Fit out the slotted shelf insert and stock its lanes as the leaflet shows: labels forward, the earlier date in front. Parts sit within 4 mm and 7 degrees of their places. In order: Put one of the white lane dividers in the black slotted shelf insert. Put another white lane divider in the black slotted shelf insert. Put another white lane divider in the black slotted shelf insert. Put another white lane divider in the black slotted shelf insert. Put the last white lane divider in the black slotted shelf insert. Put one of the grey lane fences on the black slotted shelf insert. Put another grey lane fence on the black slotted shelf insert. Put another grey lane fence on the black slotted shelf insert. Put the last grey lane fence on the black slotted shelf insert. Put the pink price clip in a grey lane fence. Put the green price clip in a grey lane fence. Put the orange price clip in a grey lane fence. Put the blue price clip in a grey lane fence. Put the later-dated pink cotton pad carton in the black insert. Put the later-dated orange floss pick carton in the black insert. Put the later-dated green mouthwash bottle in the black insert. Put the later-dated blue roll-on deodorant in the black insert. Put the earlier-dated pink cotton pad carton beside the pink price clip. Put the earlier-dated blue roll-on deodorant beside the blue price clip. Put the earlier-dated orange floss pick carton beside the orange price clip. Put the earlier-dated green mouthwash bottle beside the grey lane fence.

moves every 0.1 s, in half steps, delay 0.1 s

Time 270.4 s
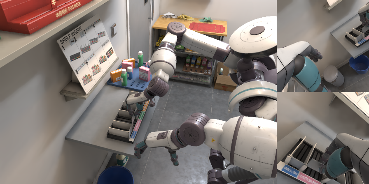C538 R495717473495600506405493531000t520549653i528566655m505568654e559634569 L521681375500600500594500467119t522514652i530370654m506370654e642607307

R501512502497500503500
R501512504495500503500
R503512505493500502500
R503512505494500500500
R501512504496500501500
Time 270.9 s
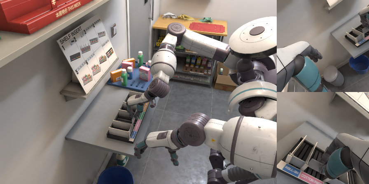C538 R496720474493600502405493531000t520549653i528566655m505568654e559636570 L521681375500600500594500467119t522514652i530370654m506370654e642607307

R499512502498500501500
R500514500
R500514500
R500512500
R500512500
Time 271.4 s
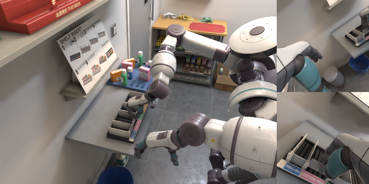C538 R495724474493600501405493531000t520549653i528566655m505568654e560639572 L521682375500600500594500467119t522514652i530370654m506370654e642607307

R500512500
R500512500e499502498
R500512500e499500498
R500512500
R500514500
